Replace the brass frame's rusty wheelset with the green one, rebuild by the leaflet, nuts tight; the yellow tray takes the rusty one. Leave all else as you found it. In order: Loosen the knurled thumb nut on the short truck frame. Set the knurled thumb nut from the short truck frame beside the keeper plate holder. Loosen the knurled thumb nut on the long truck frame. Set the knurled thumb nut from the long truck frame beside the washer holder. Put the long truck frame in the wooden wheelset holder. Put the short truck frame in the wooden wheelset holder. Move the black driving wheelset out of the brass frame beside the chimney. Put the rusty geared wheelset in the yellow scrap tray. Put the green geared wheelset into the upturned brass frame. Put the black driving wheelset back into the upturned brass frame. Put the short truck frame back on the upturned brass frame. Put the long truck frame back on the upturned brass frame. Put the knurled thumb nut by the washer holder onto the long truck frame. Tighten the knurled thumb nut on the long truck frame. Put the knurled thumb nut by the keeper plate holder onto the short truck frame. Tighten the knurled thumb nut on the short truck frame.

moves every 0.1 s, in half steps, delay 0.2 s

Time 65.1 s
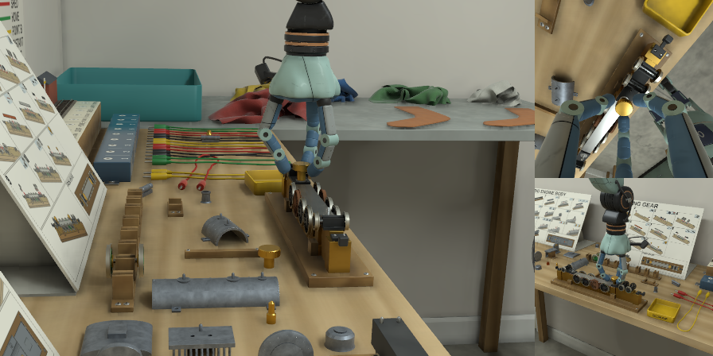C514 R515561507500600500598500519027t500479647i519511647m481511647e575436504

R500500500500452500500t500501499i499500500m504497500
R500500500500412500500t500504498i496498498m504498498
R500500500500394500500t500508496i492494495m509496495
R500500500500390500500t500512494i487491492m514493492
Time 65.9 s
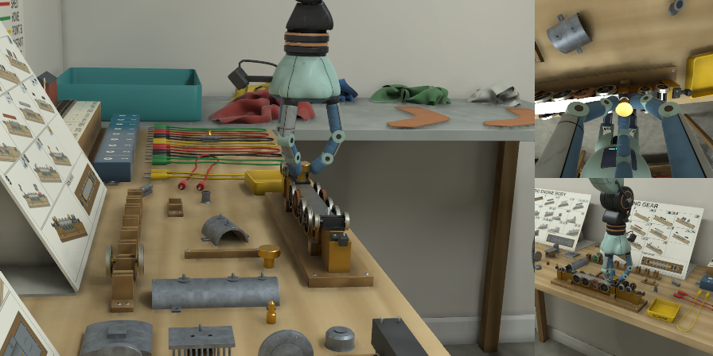C514 R515561506500600500530500596019t500483646i515510646m484509646e575436504

R499498502500392500500i488491493
R499498502500392500500
R500498500498390499500
R498498499498390499500
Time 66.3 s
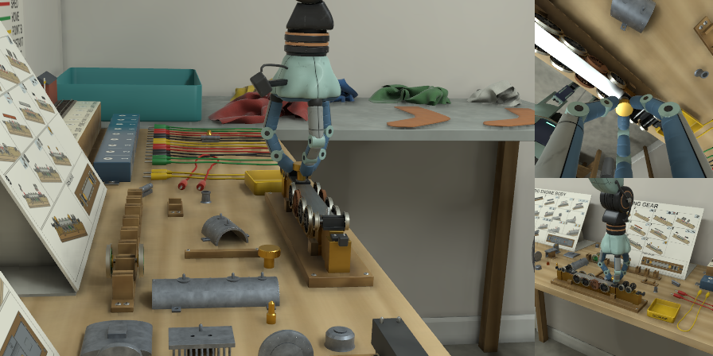C514 R515561506500600500449500586019t500483647i515509646m484509646e575436504

R497498501500390500500
R498498499500388500500
R498498499500390500500
R498498499499390502500
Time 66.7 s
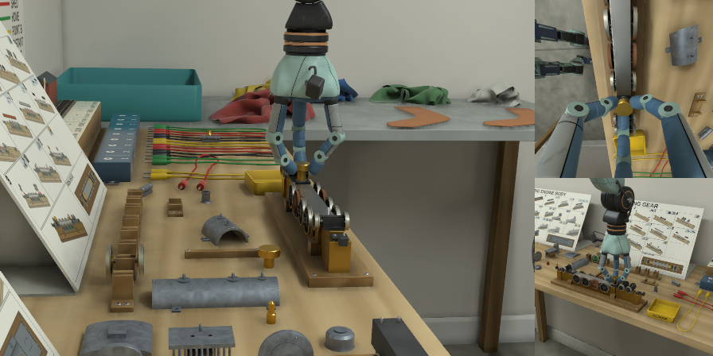C514 R515561507501600500402501520019t500483647i515509646m484508646e575436504

R498498499499390502500
R498498499500388500500i489491494m514495493
R498498499500390500500
R498498499500390500500
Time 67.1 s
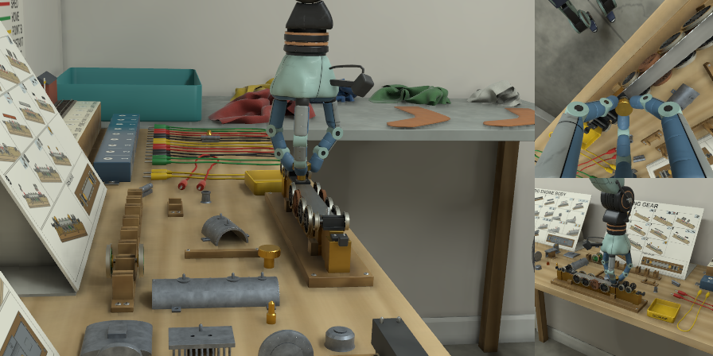C514 R515561507500600500419500441019t500483647i515509646m484508646e575436504

R499498497500392500500
R501498498500390500500
R501498498500388500500
R501498498500390500500
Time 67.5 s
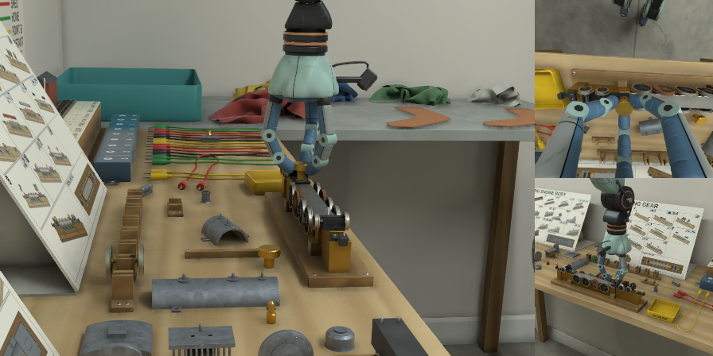C514 R515561507501600500488500401019t500483647i516508646m485509646e575436504

R501498498500390500500i487492493m512493493
R500498500500392500500
R500498500500388500500
R500498500500398500500
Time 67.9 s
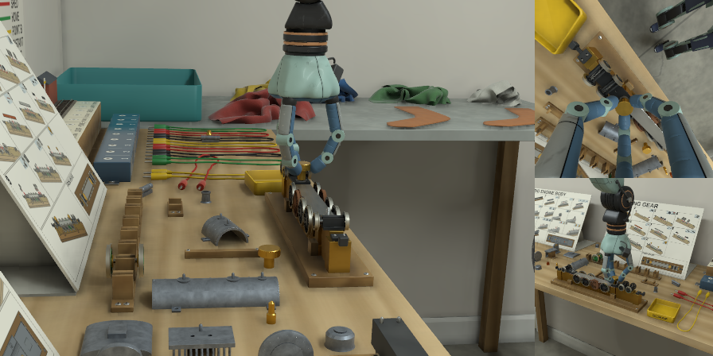C514 R515561507501600501566500425019t500483647i516508646m485509646e575436504

R500498500500438500500
R500498500500476500500
hold
hold
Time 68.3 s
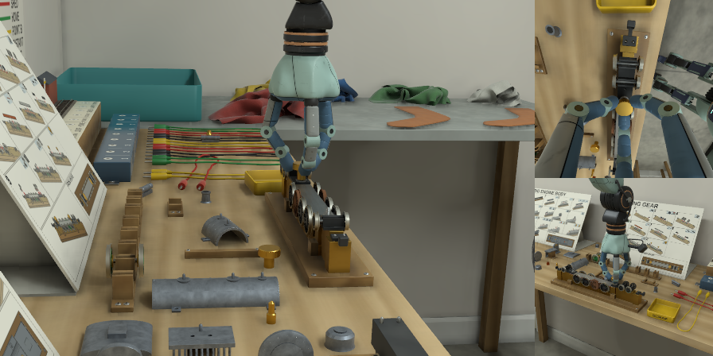C514 R515561506501600501597500475019t500483647i516509646m485509646e575436504

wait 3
R500496500
hold
hold
Rt500508496i490494495m509494495
R500496500500502500500t500503499i496498499m503498499
R500496500500504500500t500499500i501501500m499501500
R500498500500512500500t500497500i503502500m497502500
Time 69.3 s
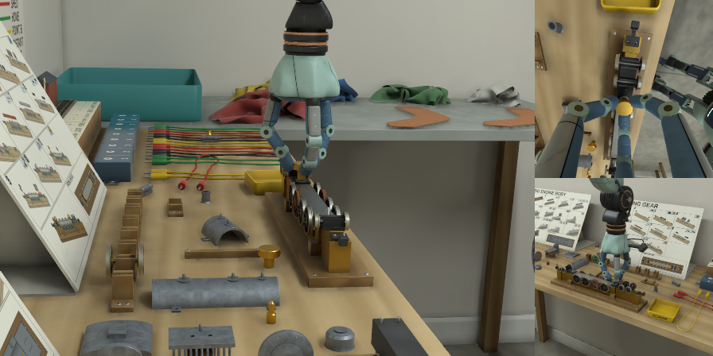C514 R515561506500600501597500475019t500483647i516509646m485509646e575436504

R500498500500550500500t500495500i504502500m496502500
R500498500500590500500
R500500500500608500500t500497500i501501500
R502502501500608500500
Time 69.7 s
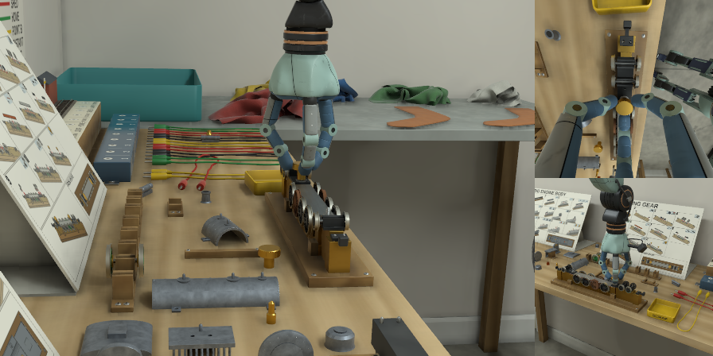C514 R515560506501600501586500449027t500479647i519511647m482511646e575435504

R502500501500608500500
R500500500500608500500
R500500500500610500500
R500500500500610500500
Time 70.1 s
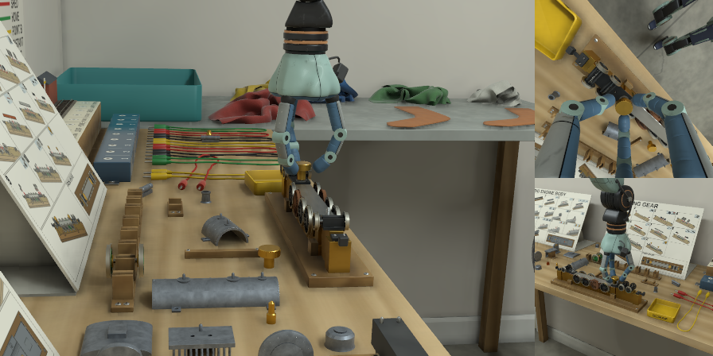C514 R515560507501600500522500402030t500477647i520511647m480512647e575436504

R500500500500610500500
R500500500500610500500
R500500500500612500500
R500500500500612500500
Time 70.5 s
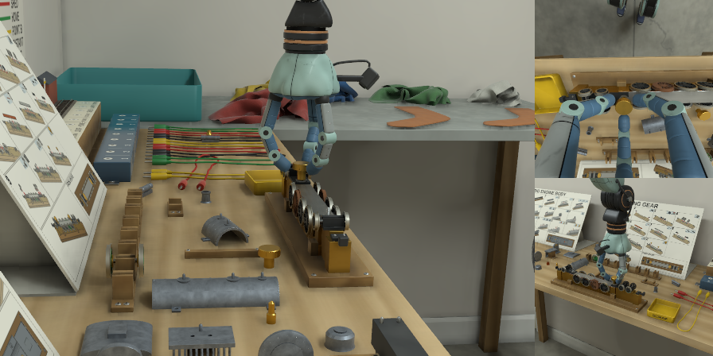C514 R515560507501600500443500417030t500477647i520511647m480512647e575435504

R500500500500610500500
R500500500500608500500
R500500500500608500500
R500500500500610500500
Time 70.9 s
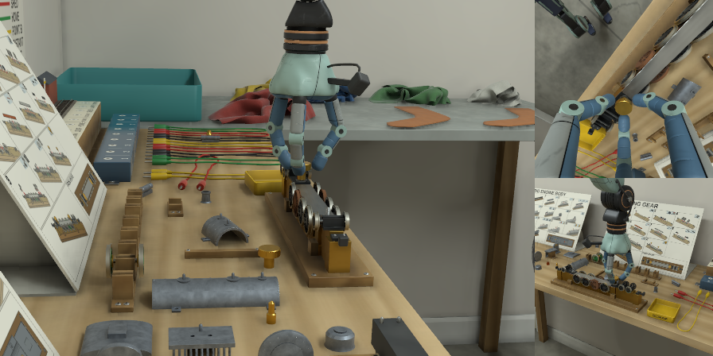C514 R515560507500600500401500487030t500477647i520511647m480512647e575435504

R500500500500612500500
R500500500500610500500
R500500500500610500500
R500500500500610500500
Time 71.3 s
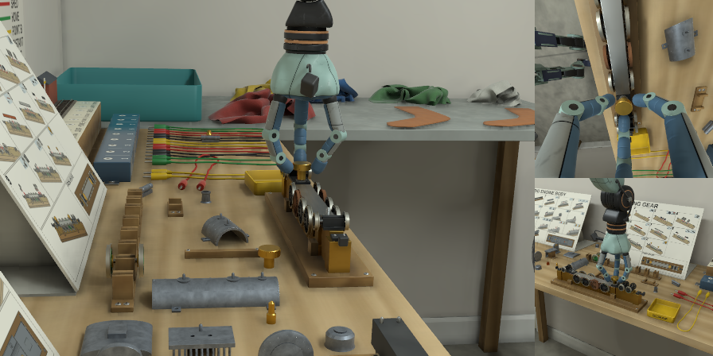C514 R515560507500600500424500565030t500477647i520511647m480512647e575435504

R500500500500610500500
R500500500500612500500
R500500500500608500500
R500500500500610500500
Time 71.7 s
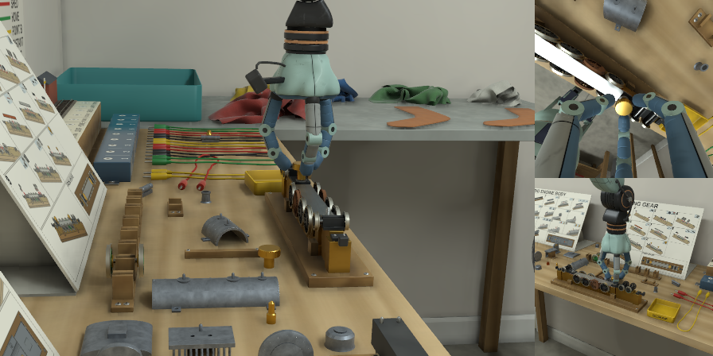C514 R515560507500600500496500600030t500477647i520511647m480512647e575435504

R500500500500610500500
R500500500502610501500
R500500500502610501500
R500500500500600500500
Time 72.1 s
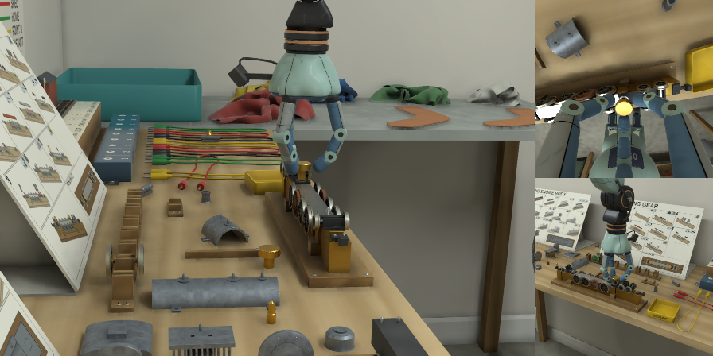C514 R515561507500600500572500570030t500477647i520511647m480512647e576435504

R500500500500562500500
R500500500500522500500
hold
hold
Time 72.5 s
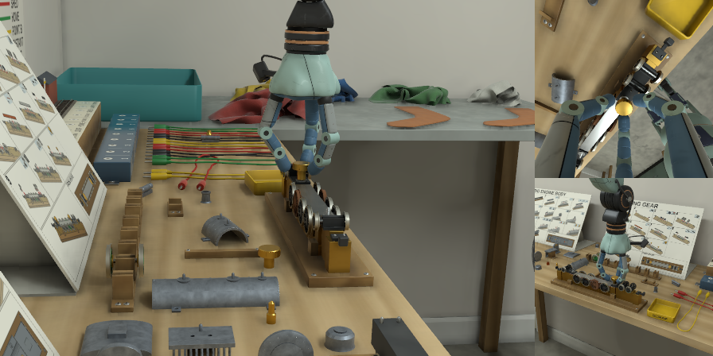C514 R515561507500600500598500518030t500477647i520511647m480512647e576435504

hold
hold
R500502500
hold
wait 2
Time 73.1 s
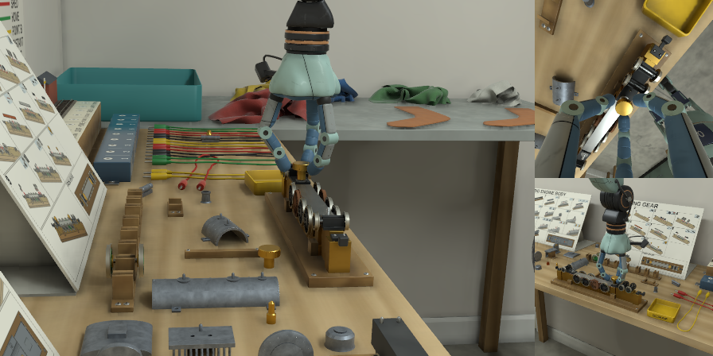C514 R515561507500600500598500518030t500477647i520511647m480512647e575435504

Rt500506500i495497500m504497500
R500500500500498500500
R500500500500496500500m504497500
R500500500500488500500t500503500i495497500m505497500
R500500500501450498500t500504498i496498498m504498498
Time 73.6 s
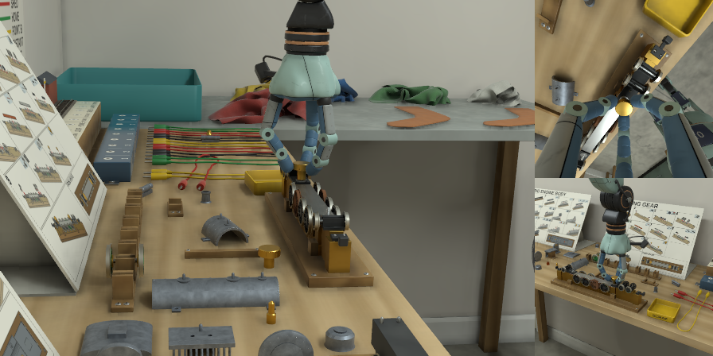C514 R515561507500600500598500520022t500481647i517509647m483510647e575435504

R500500500501412498500t500508496i491495495m509495495
R500502500500396500500t500512494i487492492m514493492
R500500500498390499500i487491492m515493492
R500498500498388499500
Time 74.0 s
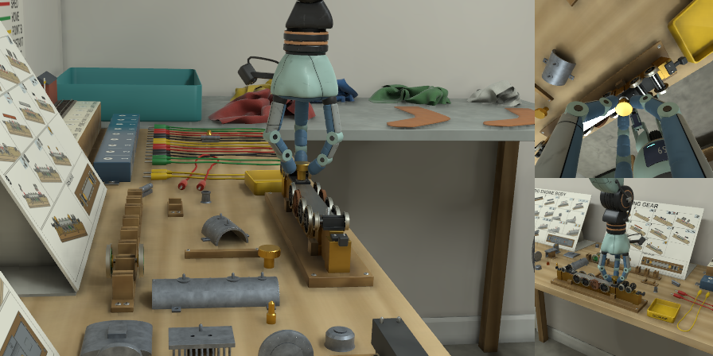C514 R515561507500600501573499568019t500483646i515509646m484509647e575436504

R500500500500388500500
R500498500500392500500
R500498500500390500500
R500500500500390500500
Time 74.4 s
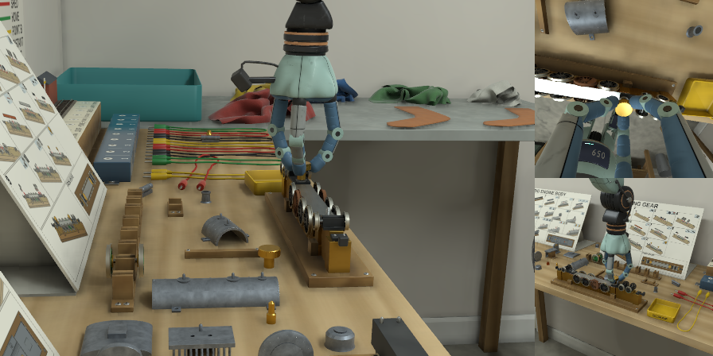C514 R515561506500600500498500600019t500483646i515509646m484509646e575436504

R500498500500388500500
R500498500498388499500
R500498500498390499500
R500498500500392500500
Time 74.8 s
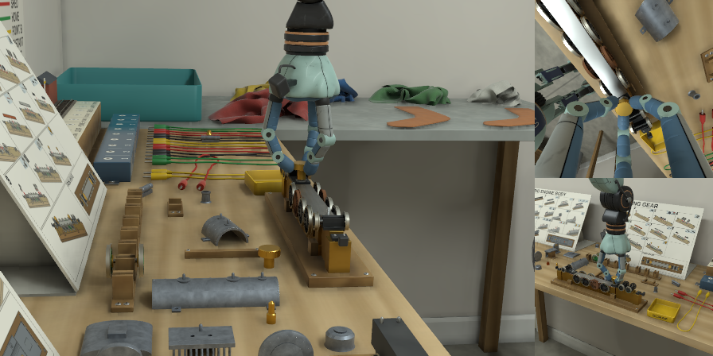C514 R515561506500600500424500565019t500483646i515509646m484509646e575436504

R500498500500390500500
R500498500500388500500
R499498502500390500500
R498498499500388500500
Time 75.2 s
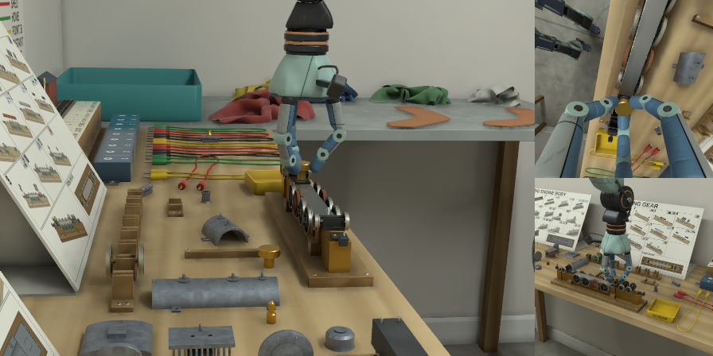C514 R515561506501600500401501489019t500483646i515509646m484509646e575436504

R498498499500390500500
R500498500500390500500
R500498500500388500500i488491493m514494493
R498498499500390500500
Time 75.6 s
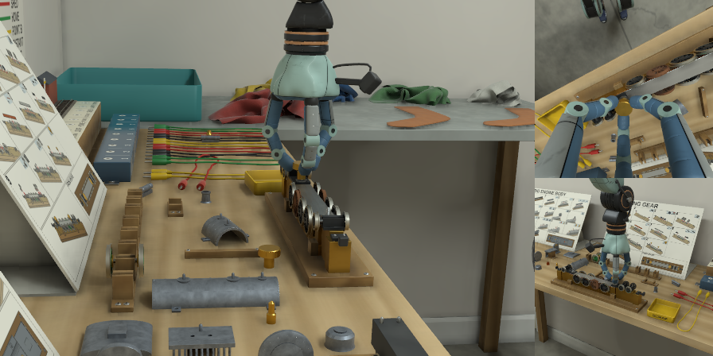C514 R515561507500600500441500419019t500483646i515509646m484509646e575436504

R498498499498390499500
R500498500498390499500
R500498500500388500500
R500498500499388502500
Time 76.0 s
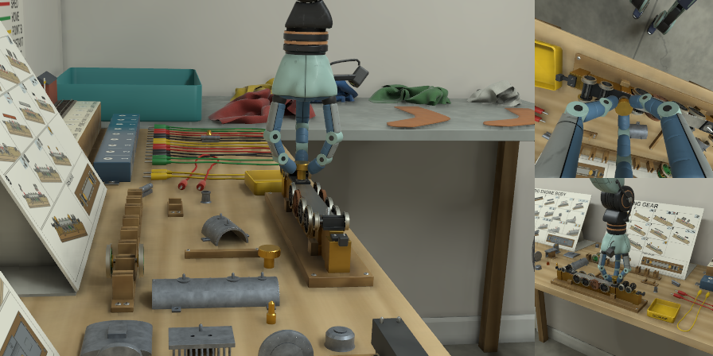C514 R515561507501600500520500402019t500483646i516508646m485509646e575436504

R500498500499392502500
R500498500500392500500
R498498499500398500500
R500498500500436500500
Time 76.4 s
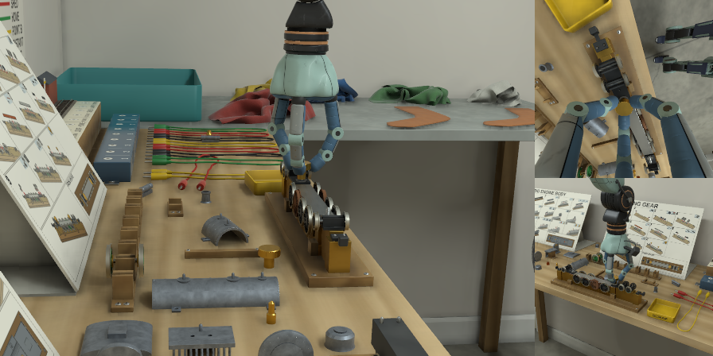C514 R515561507501600500586499449019t500483646i516508646m485509646e575436504

R500498500
hold
hold
hold
